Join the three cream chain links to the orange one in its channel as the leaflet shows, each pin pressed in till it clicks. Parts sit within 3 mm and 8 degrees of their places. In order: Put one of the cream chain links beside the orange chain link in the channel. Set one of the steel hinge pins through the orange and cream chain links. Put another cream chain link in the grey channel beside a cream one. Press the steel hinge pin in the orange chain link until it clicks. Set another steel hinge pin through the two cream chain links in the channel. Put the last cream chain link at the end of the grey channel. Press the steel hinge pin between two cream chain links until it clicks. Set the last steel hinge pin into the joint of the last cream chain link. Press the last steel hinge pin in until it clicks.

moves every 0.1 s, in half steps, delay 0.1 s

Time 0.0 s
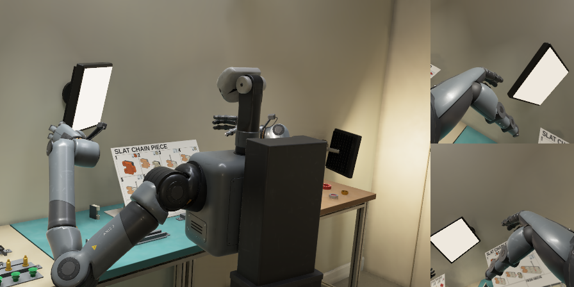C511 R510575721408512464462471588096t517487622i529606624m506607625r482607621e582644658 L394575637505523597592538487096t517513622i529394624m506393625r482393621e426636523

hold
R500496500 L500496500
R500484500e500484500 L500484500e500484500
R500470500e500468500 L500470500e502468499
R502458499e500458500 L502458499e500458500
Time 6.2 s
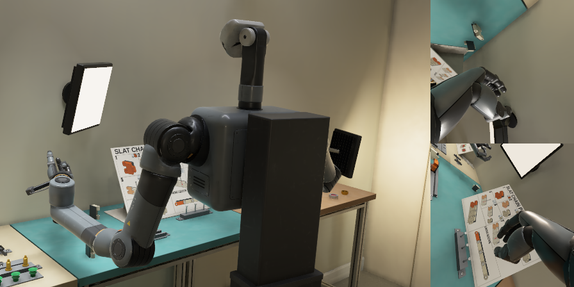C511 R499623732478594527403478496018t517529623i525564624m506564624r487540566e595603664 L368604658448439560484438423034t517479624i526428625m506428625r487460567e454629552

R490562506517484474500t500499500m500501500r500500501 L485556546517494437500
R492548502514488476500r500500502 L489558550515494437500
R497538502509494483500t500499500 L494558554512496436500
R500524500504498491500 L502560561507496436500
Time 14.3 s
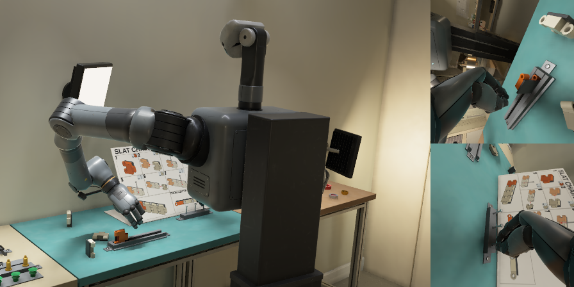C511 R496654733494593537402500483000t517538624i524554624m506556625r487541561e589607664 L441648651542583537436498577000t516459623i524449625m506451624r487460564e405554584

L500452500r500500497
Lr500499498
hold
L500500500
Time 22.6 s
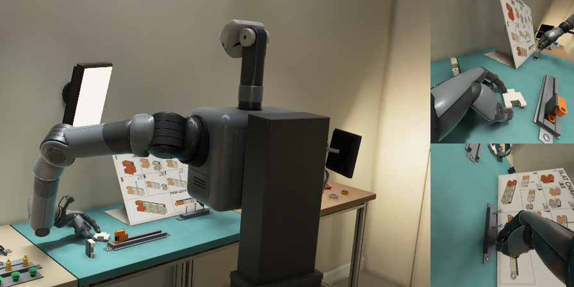C511 R496654733494593537402500483000t517538623i524553624m506556625r487541560e589607664 L406663655571571504505500400021t517481623i526430624m506456573r487460565e403571573

Lm500500497r500500497
Lm500500497r500500497
Lt501489499i499510498m500500497r500500497
Lt501489498m500500497r500500497
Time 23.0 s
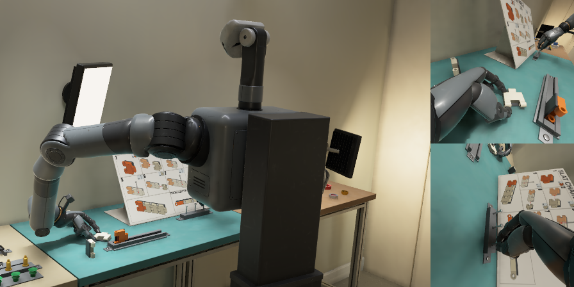C511 R496654733494593537402500483000t517538623i524553624m506556625r487541560e589607664 L406663655571571504505500400019t517479623i525431624m506456569r487460562e403571573

L500502500t501488498i499511497m500500497
Lt501487498i499512497m500500497r500499497
Lm500500497
Lm500499498
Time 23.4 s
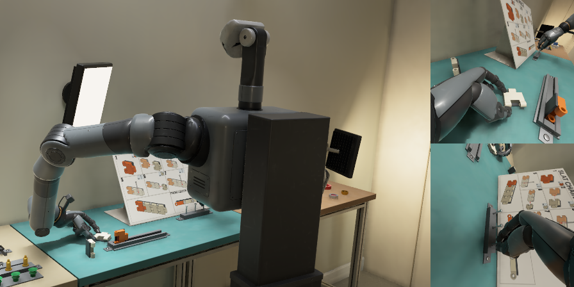C511 R496654733494593537402500483000t517538623i524553624m506556625r487541560e589607664 L405663655571571504505500400019t517479623i525432624m506456565r487459558e403571573

Lm500499498r500499499
hold
L500500500
L500494500
L500486500
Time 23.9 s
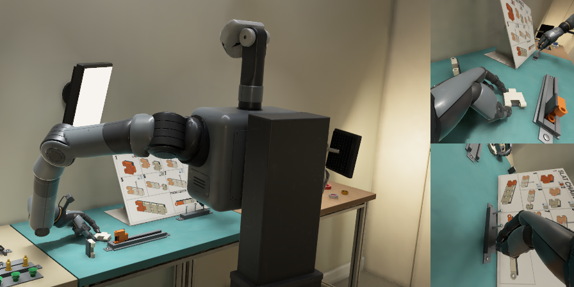C511 R496654733494593537402500483000t517538623i524553624m506556625r487541560e589607664 L405662655571571504505500400019t516479623i525432625m506455563r487458557e403570573

L501474502
L501464502
L500458500
L502456499502502503500t504488498r500499499
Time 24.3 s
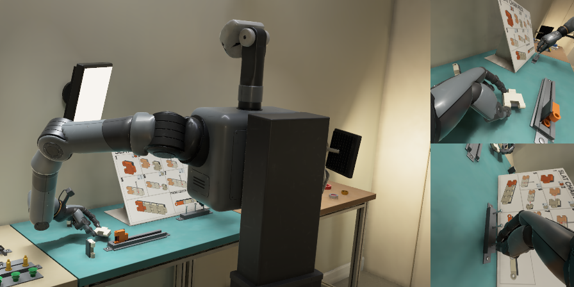C511 R496654733494593537402500483000t517538623i524553624m506556625r487541560e589607664 L406654655570571504505501400019t515479623i525432624m506455563r487458557e402565571

L503468501505506518500
L505482504510512534500
L507488505510516542500
L509490504512516546500
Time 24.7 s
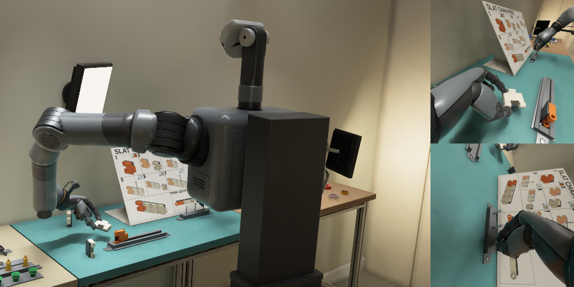C511 R496654733494593537402500483000t517538623i524553624m506556625r487541560e589607664 L406651656553584504497506400019t517479624i525432624m506455563r486457556e400557566

L507492505514514545500
L507492505511514544500
L509492504511514544500
L509492504511514544500
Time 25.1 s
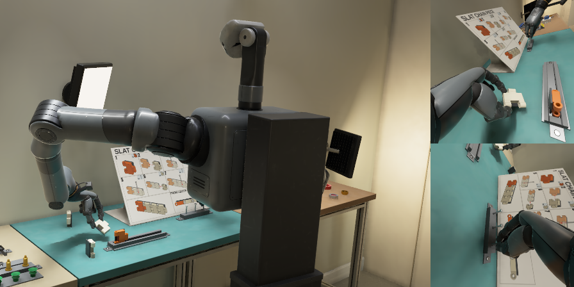C511 R496654733494593537402500483000t517538623i524553624m506556625r487541560e589607664 L406650657522597508483512402019t517479624i525432625m506455563r486457556e400553560

L509494504511514544500
L509494504511514544500
L508496502511514544500
L509496504513514543500
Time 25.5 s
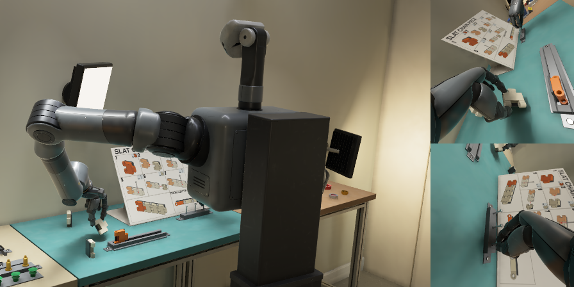C511 R496654733494593537402500483000t517538623i524553624m506556625r487541560e589607664 L407649658490598516469512406019t517479624i525432624m506455563r486457556e400554555

L508496502513514543500
L508498502511514544500
L509498504511514544500
L509498504511514544500
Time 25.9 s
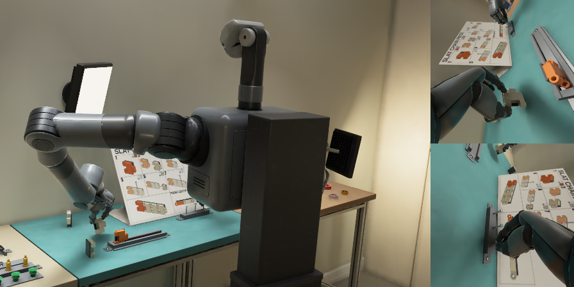C511 R496654733494593537402500483000t517538623i524553624m506556625r487541560e589607664 L408648659457586529454507411019t517479624i525432624m506455563r486457556e400558552

L506498503511514544500
L506498503512514541500
L504498502508508526500
L502500499
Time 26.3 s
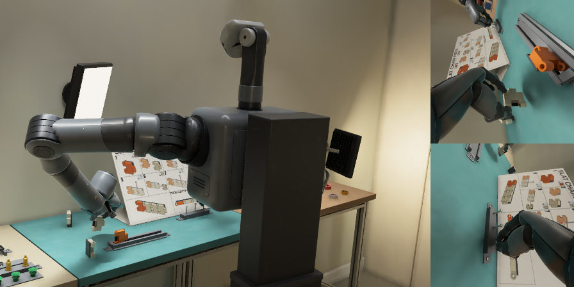C511 R496654733494593537402500483000t517538623i524553624m506556625r487541560e589607664 L408647660440571538447500415019t517479624i525432624m506455563r486457556e400562552

hold
hold
L502512499521494493500
L502522496538486485500
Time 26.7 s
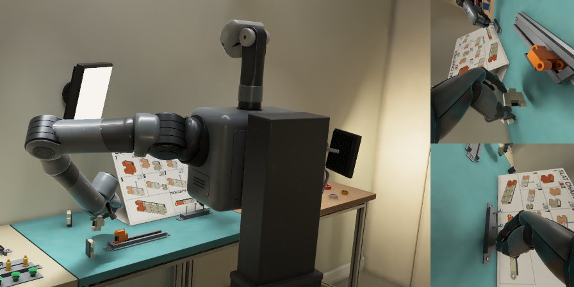C511 R496654733494593537402500483000t517538623i524553624m506556625r487541560e589607664 L408647660441569541448506415019t517479624i525432624m506455563r486457556e400565550

L501526493528490489500
L499518498
L503514501
L503510501t502490498i499509498
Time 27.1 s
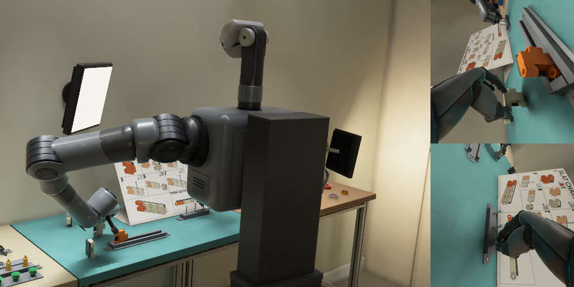C511 R496654733494593537402500483000t517538623i524553624m506555625r487541560e589607664 L409652660442567547453519414019t517479624i525432624m506455563r486457556e402574547

Lt501497499i500503499
Lt500501500i500499500
Lt500501500i500499500
Lt500502500i500498500
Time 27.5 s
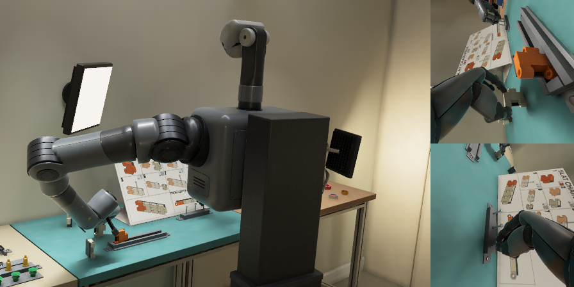C511 R496654733494593537402500483000t517538623i524553624m506555625r487541560e589607664 L408653660442567547453519414022t517481624i526430625m506455563r486457556e402574547

Lt500502500i500498500
Lt500505500i501494500m500500502r500501502
Lt500509500i501489500m500501506r500501505
Lt500507500m500502507r500501506
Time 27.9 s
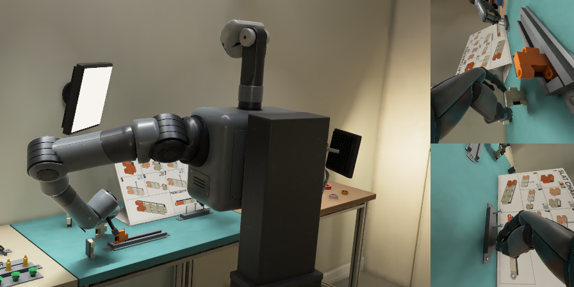C511 R496654733494593537402500483000t517538623i524553624m506555625r487541560e589607664 L409653660442567547453519414029t517485624i526424625m506456565r487458558e402574547

Lm500501507r500501505
Lm500500506r500501505
Lr500501504
Lr500501504
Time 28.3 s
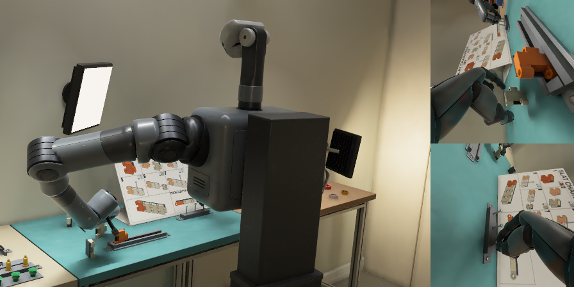C511 R496654733494593537402500483000t517538623i524553624m506555625r487541560e589607664 L409653660442567547453519414036t517490624i527418625m506457574r487459565e402574547

hold
Lm500500501
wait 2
L502494496
L506484494
L508474493
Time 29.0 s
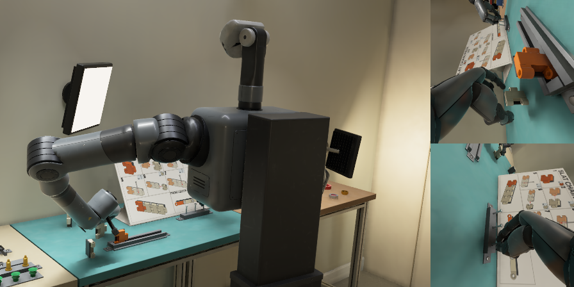C511 R496654733494593537402500483000t517538623i524553624m506555625r487541560e589607664 L409652659442567547453519414036t517490624i527418625m506457575r487460567e402573546

L511466491
L516458488
L515456487
L509470492e498474492
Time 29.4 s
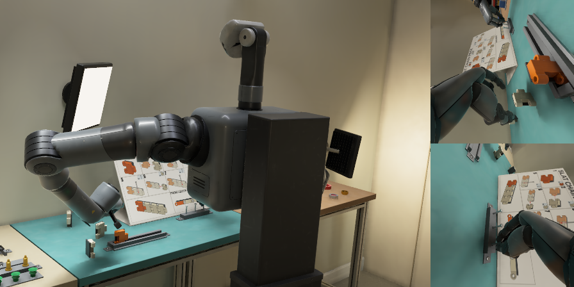C511 R496654733494593537402500483000t517538623i524553624m506555625r487541560e589607664 L412643657442567547453519414036t517490624i527418625m506457575r487460567e402567543

hold
hold
L500502500
hold
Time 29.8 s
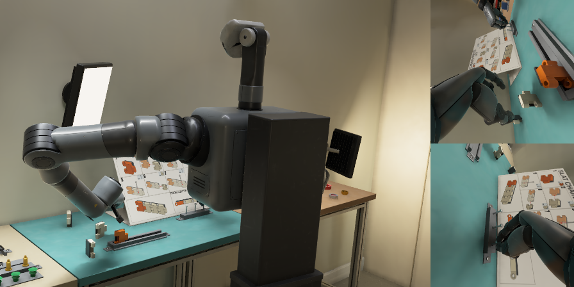C511 R496654733494593537402500483000t517538623i524553624m506555625r487541560e589607664 L412641656442567547453519414036t517490624i527418625m506457575r487460567e401566543

Lt500502500i500496501m500500504
Lt500509501i501488501m500494522
Lt500517500i502484501m500471543
Lt500520498i502481498m500448543
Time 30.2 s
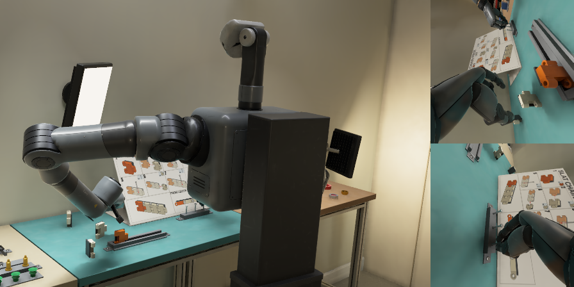C511 R496654733494593537402500483000t517538623i524553624m506555625r487541560e589607664 L412641656442567547453519414052t517498624i528407626m506452597r487460567e401566543

Lt500515497m500447527
Lt500508498i501493498m500461508
Lm500481501
hold
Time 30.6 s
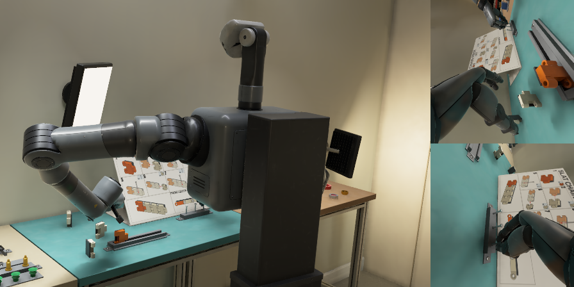C511 R496654733494593537402500483000t517538623i524553624m506555625r487541560e589607664 L412641656442567547453519414096t517512622i529394624m506398625r487460567e401566543

Lm500497500
hold
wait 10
R500492500 L498492501499498489500t500495502i500501501m500501500
R500484500 L496484500497494479500t500487502i499506501m500507500
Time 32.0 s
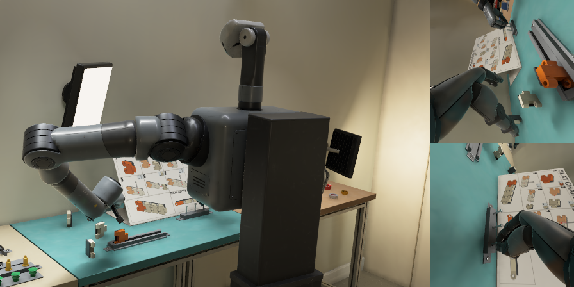C511 R496654733494593537402500483000t517538623i524553624m506555625r487541560e589607664 L412641656444569546454520414096t517512622i529395624m506393625r487460567e401565542

R500476500 L496482500497490467500t500483502i499511501m500512500
R502470499 L493486499497486458500t500489501i499514501m500511500
R500460500 L488490500497478454500i499512500m500511500
R500458500 L484492500498472453500t500498500i499511500m500512500
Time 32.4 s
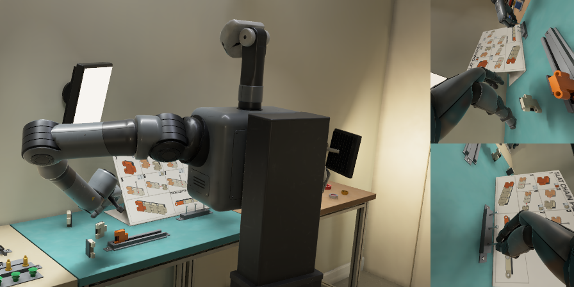C511 R496647733494593537402500483000t517538623i524553624m506555625r487541560e590605665 L411638656462584539471529409074t517497625i528409625m506406625r487460567e402562540

R500474500 L481496499500466456500t500500499i499511500m500512500
R500492500 L480498497502460462500t500499498i499512500m500512500
L480500497505454468500t500494499i499512500m500512500e498496505
L480502497506450474500t500492500i500505500m500511500e499506510
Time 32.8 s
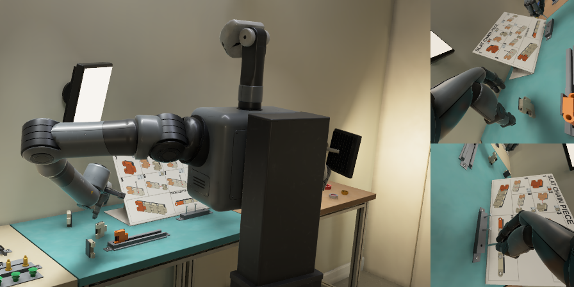C511 R496643733494593537402500482000t517539623i524553624m506555625r487541560e590604666 L408638656478592532504534406059t517496624i526421625m506419625r487460567e402561540

L483504498509448479500t500490500i500505500m500506500e499518507
R500500500 L485510497510448481500t500489500m500503500e500526512
L487512498509448476500t500490500
L492514498508452470500t500499499i500502499m500502499
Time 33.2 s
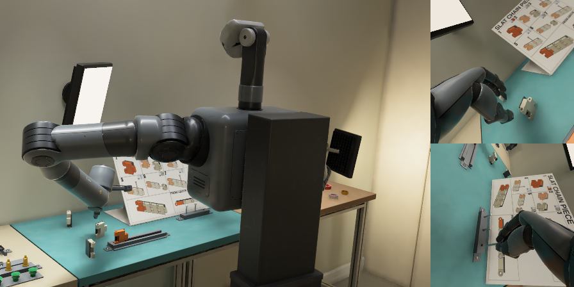C511 R496643733494593537402500482000t517539623i524553624m506555625r487541560e590604666 L404639655483594531545535418040t517484624i526428625m506427625r487460567e402566542

L493516499505458465500t500496499i500504499m500504499r500500498
L493514499502464460500t500499500i500499500m500501500r500500499
L493512499500470459500t500494500i500501500m500502500
L496510500498476460500t500499500i500498500m500498500r500500501
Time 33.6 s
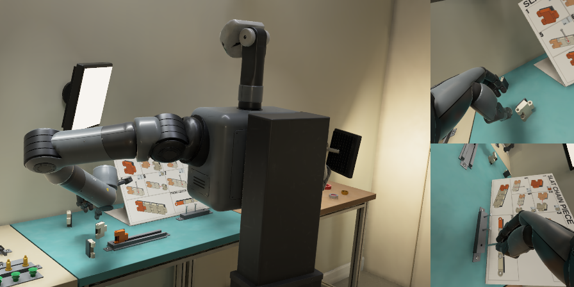C511 R496644733494593537402500482000t517539623i524553624m506555625r487541560e590604666 L403643655504595531578516440034t517480624i526429624m506430624r487460566e402568543

L496512500496484468500t500499500i500499500m500498500
L497514499496492477500
L499510498499496489500
hold
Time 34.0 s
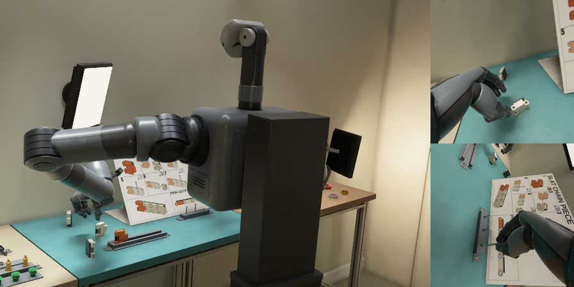C511 R496644733494593537402500482000t517539623i524553624m506555625r487541560e590604666 L403646655519593530584500446034t517479624i526428624m506428624r487460567e401567544

L500500500500500500500
hold
hold
L519518512500490500500e499520523
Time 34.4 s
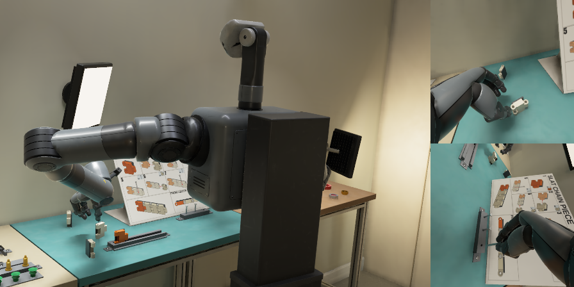C511 R496644733494593537402500482000t517539623i524553624m506555625r487541560e590604666 L403646655519593530585500447034t517479624i526428624m506428624r487460567e401567544

L534538524500480500500t500497500i500502500m500502500
L530540524501484502500t500495500i500504500m500505500
L515532519t500495500
L508524514500500500500t500496500i500504500m500505500
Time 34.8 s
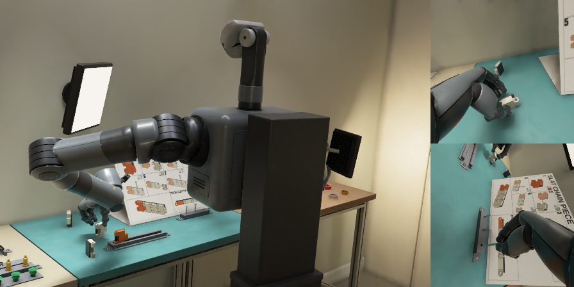C511 R496644733494593537402500483000t517539623i524553624m506555625r487541560e590604666 L409654660516593532589500455026t517474624i525432624m506432624r487460567e402576551

L504518507t500496500i500504500m500505500
L504508502t500496500i500504500m500505500
Lt500496500i500504500m500505500
Lt500496500i500504500m500505500
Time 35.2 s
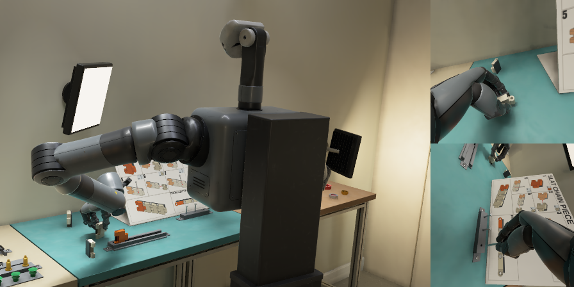C511 R496644733494593537402500482000t517539623i524553624m506555625r487541560e590604666 L409656661516593532589500455018t517470624i525436624m506437624r487460567e403578552

L500500500t500496500i500504500m500505500
Lt500501500i500504500m500499500
Lt500498500i500500499m500501500
Lt500494498i500501499m500503498r500500499
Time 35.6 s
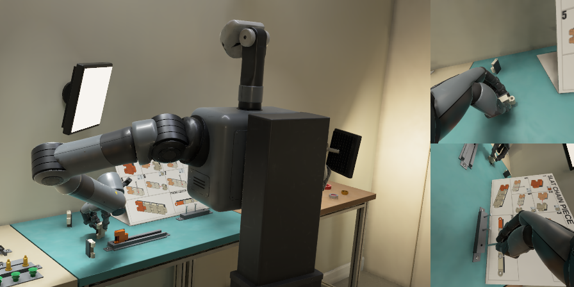C511 R496643733494593537402500482000t517539623i524553624m506555625r487541560e590604666 L409656661516593532589500455016t517471624i525439625m506439625r487460567e403578552

Lt501489497i500502499m500505498r500500497
L500496500t501488497i500504499m500505498
L502472499499500503500t501490497i500505499m500505498r500500497
L506446499499502507500r500500497
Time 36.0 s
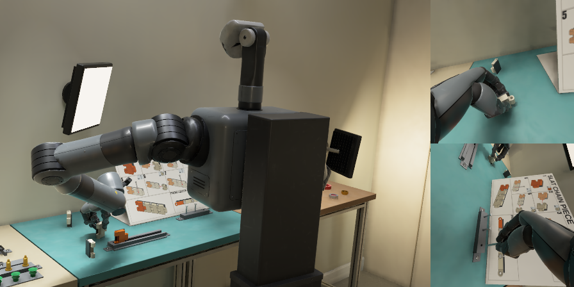C511 R496644733494593537402500482000t517539623i524553624m506555625r487541560e590604666 L409654661516594532589500455013t517468623i525438624m506439625r487460564e402577552

L519434496500508516500r500500497e493468495
L537434493499514526500r500500497e494472497
L570450486499522526500e497488499
L598470479498526517500r500499497e500502500
